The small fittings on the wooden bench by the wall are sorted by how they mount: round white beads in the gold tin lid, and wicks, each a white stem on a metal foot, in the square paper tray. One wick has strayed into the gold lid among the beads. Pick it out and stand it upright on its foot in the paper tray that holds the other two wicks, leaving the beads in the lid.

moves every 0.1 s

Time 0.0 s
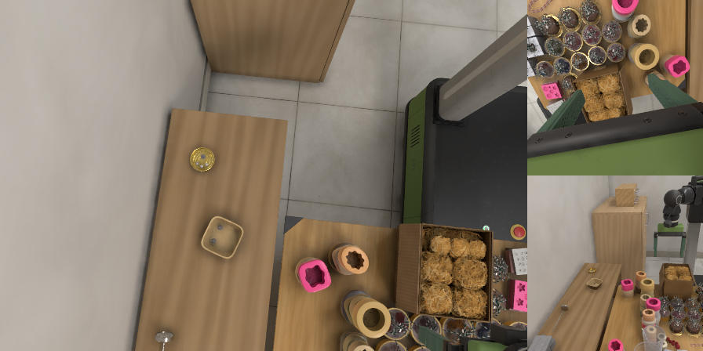C580 R583666210500600500401500511110e602599225

R500500500500500500460
R491500500499502502460
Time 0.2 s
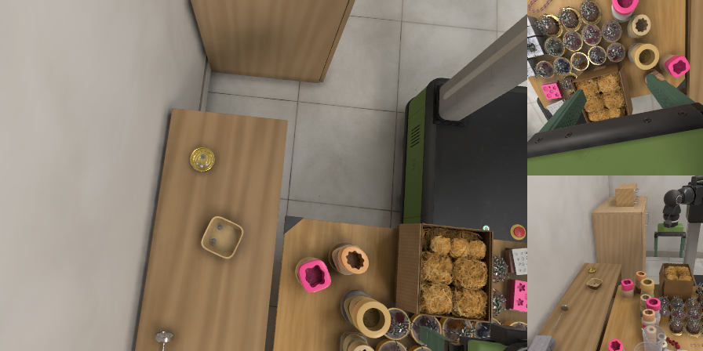C580 R583666210500600500401500511099e602599225

R477500500496506505460
R459499501493511508460
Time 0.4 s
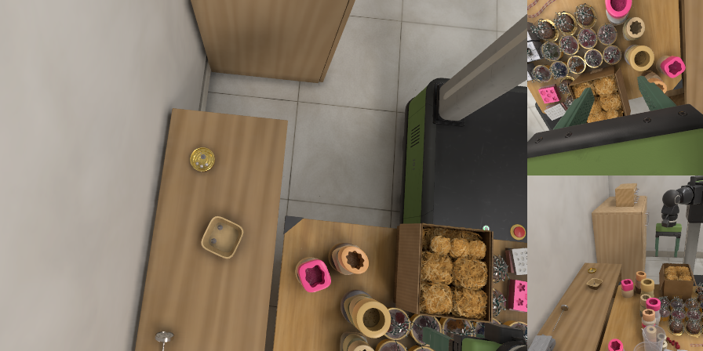C580 R579666210497600498401497515070e601599226

R445497503491515511460
R436495506490517512467
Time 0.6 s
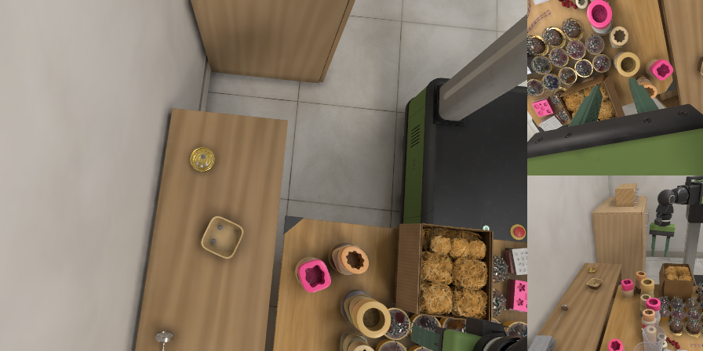C580 R569666210490599493403492524041e597599228

R432493509490518513500
R430491513489518514500
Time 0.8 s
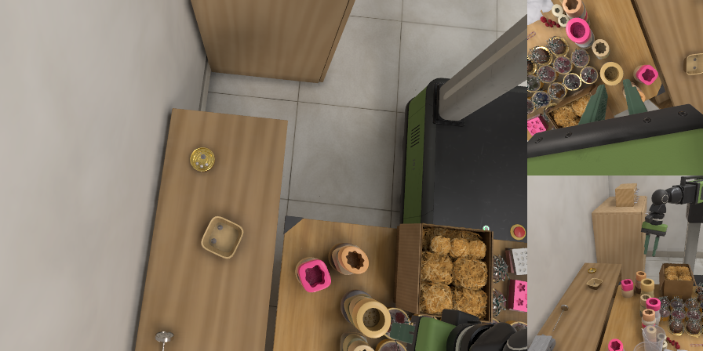C580 R557665212482598489407487535030e592599232

R430489516489519514500
R430487521489519514500
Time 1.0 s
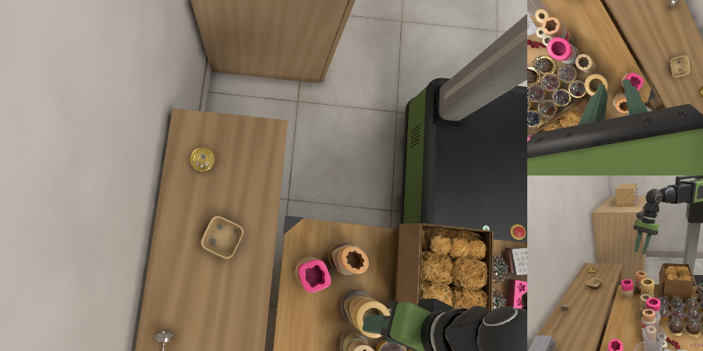C580 R546663215474595485413483546030e587599236

R431485525489519514500
R432484529490519514500
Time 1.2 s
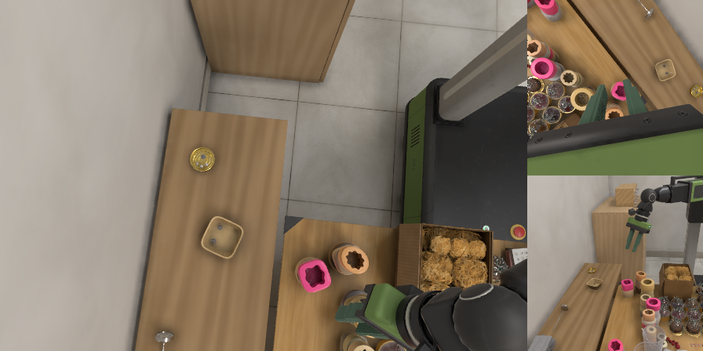C580 R534661219465592482420480556030e582599241

R433482532490519513500
R435482536490519513500
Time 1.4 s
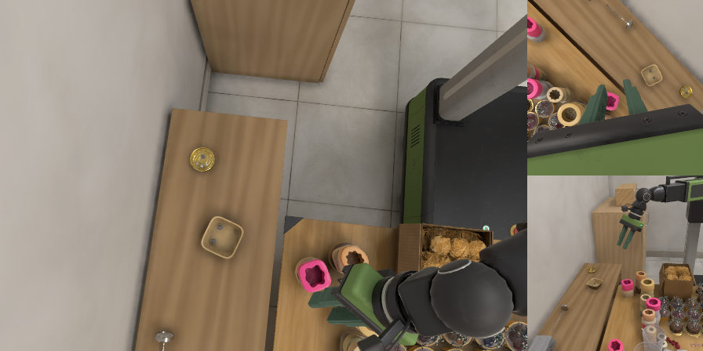C580 R526659223458589482426478563030e577599245

R437481539489518513500
R440481543490518513500
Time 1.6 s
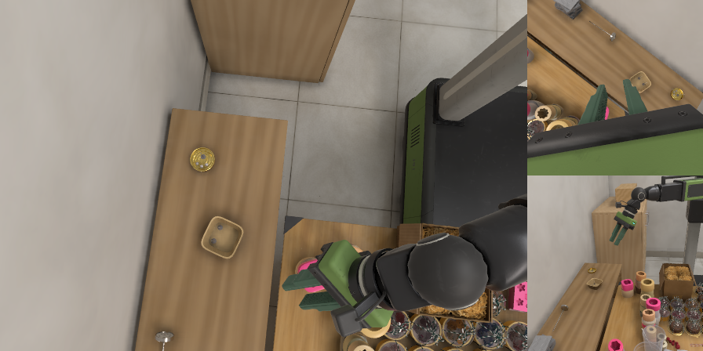C580 R512655231448584481437478574030e572599251

R443480546490518512500
R445479549490518512500
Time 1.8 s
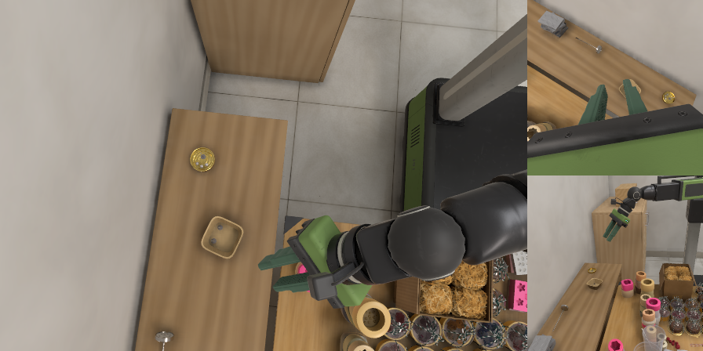C580 R505653237443580482444478580030e567599257

R448479552490518511500
R451480555491517511500
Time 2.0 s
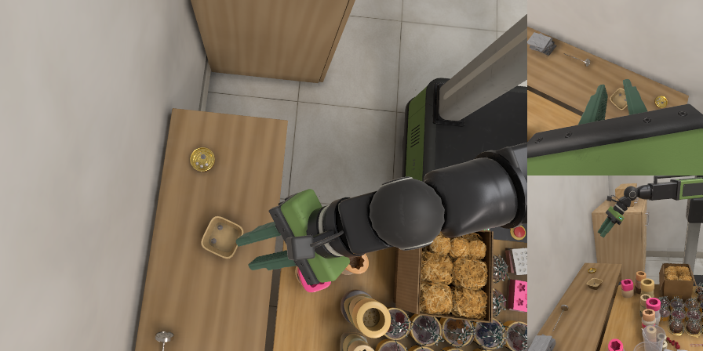C580 R494649248435574484456481588030e563599263

R454480557491517510500
R457481559491517510500
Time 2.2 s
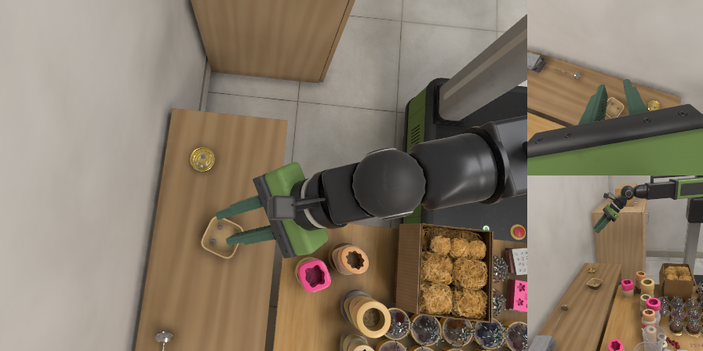C580 R487646257429570487466483592030e559599269

R460481561491517509500
R463482564491516509500
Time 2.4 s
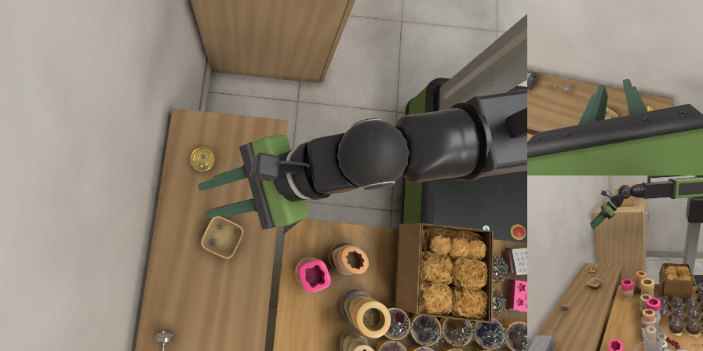C580 R480643268425565490476487596030e556599276

R466483566491516508500
R469485568492516507500
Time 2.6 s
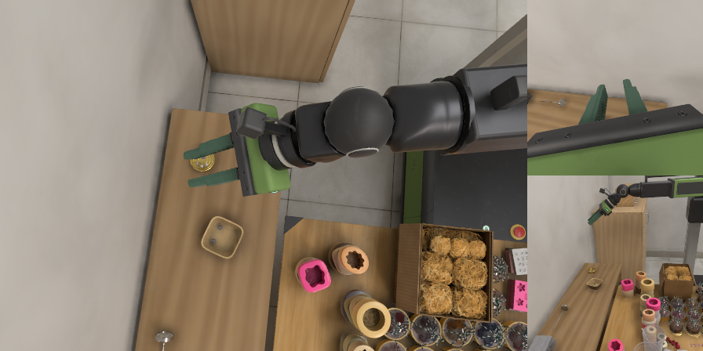C580 R474640279421561493485491598030e553599283

R473487568492516506500
R479490562493514505500
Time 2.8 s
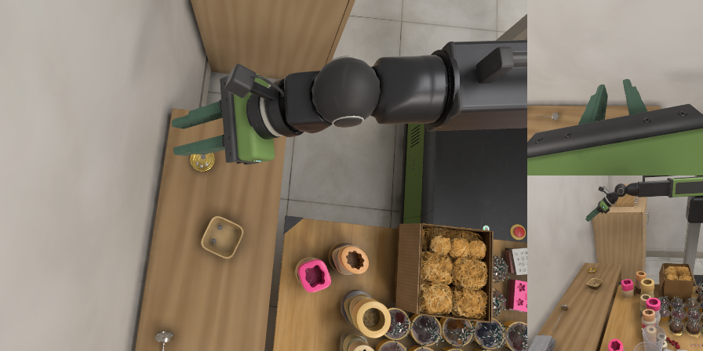C580 R470638290419559498494496600030e550599291

R485492550494511504500
R491495533497508502500
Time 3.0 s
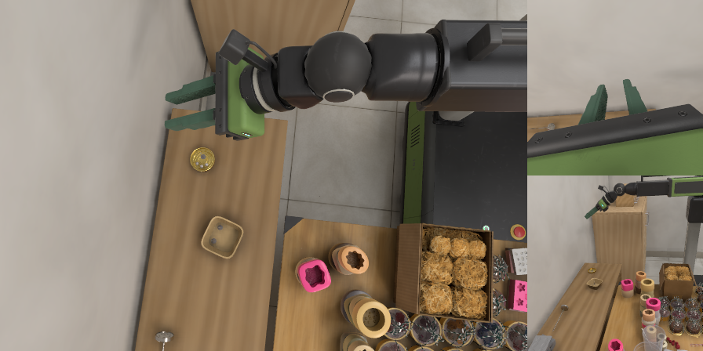C580 R467637299418557501500499600030e548599297

R496497517
R499499506
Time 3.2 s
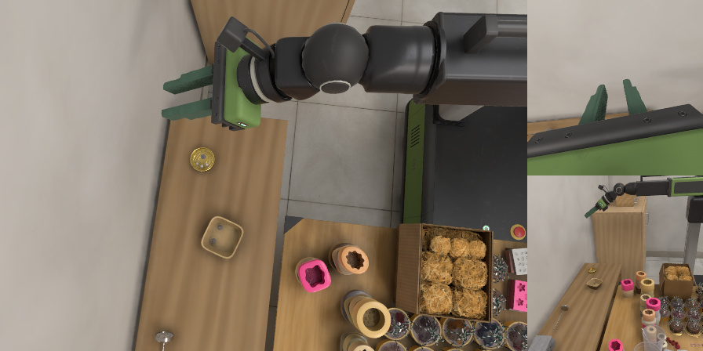C580 R467637301417556502503500600030e547599299

hold
R500500500500500500500
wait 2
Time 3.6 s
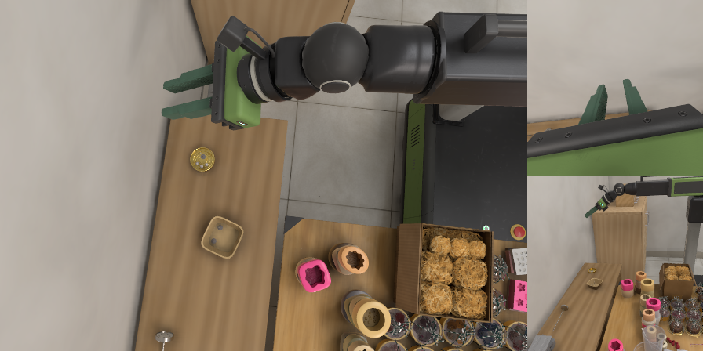C580 R467637302417556503503500600030e547599299

hold
R500502500
R500505500e500505500
